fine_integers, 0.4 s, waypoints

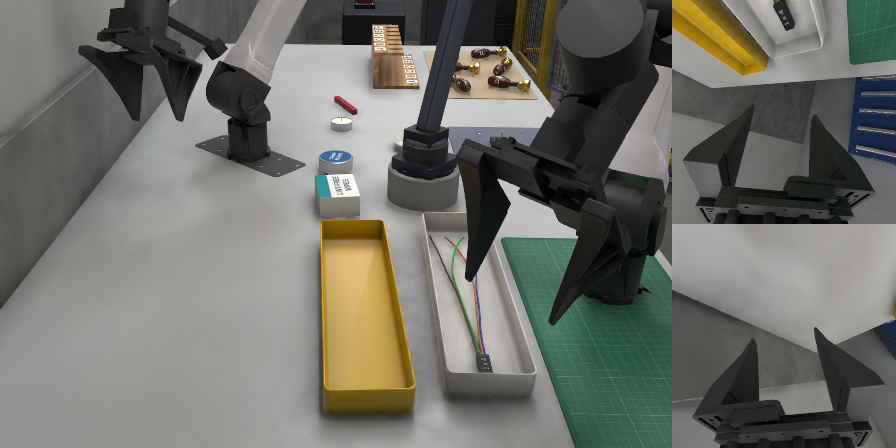R 236 -280 120, 44 26 -86, -25 95 15, 75. L 307 305 120, 70 -7 -71, -1 99 -10, 75. Camera 778 529 439, -66 -59 -46, -67 75 0
23591,-27971,12017,-2895,26241,2918,7500,30678,30523,11978,-582,23680,-1207,7500

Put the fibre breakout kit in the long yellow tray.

23592,-27971,12018,-2895,26241,2918,7500,29130,28760,11969,-2668,22053,249,4604
